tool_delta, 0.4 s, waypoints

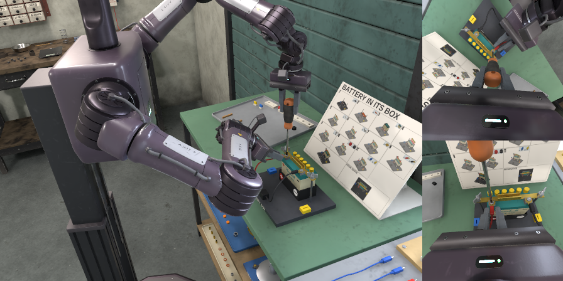R 162 678 976, 74 62 26, 33 0 -94, 13. L 198 518 993, 0 100 0, -87 0 50, 31. Base. Camera 814, -4 52 85, 100 8 0

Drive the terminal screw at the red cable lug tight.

R500501500500500500499 L500498505500500547491 B500500500
